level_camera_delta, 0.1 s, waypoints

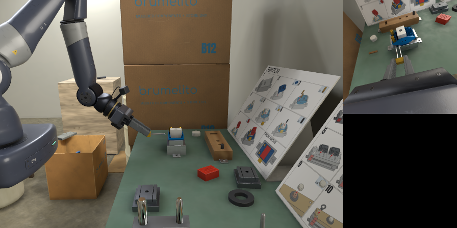R -91 270 828, 81 59 -1, 2 -5 -100, 23. Base. Camera 329, 0 25 97, 100 1 0

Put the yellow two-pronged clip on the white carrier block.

R501499486500500500477 B500501500
